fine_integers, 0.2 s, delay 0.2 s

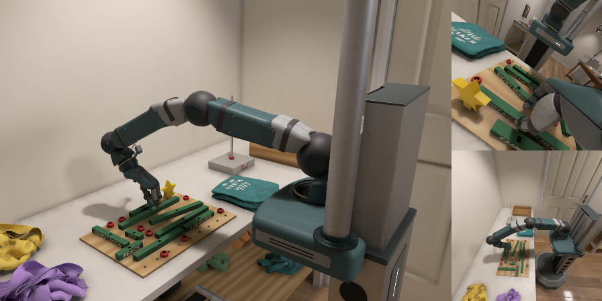R 585 97 797, 0 -18 -98, -100 1 0, 11, tips 15 28 124, 15 65 126, 7 44 74. Base. Camera -283 837 1371, 57 -75 -33, -80 -61 0
58463,9738,79661,21153,-21316,1918,1130,1511,2809,12440,1498,6528,12563,658,4351,7385,0,0,0

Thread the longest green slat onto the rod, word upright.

58466,9677,77908,21158,-21299,1937,1110,1531,2828,12471,1478,6545,12564,653,4354,7399,3,0,-4
